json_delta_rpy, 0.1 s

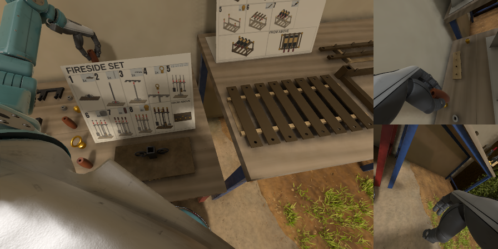R 100 -419 520, 0 0 -100, 100 -1 0, 50, tips 15 14 125, 21 80 125, 4 79 125. L 457 667 816, -14 0 -99, -99 -2 14, 21, tips 15 -29 124, 21 -65 126, 4 -65 125. Base. Head 33 59. Camera 189 37 1204, 44 28 -85, 54 -84 0

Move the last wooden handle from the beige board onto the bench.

{"left": {"position": {"x": -20.4, "y": 5.5, "z": -9.1}, "rotation": {"roll": 0.0, "pitch": -0.4, "yaw": -0.9}, "grip": 0.06}}
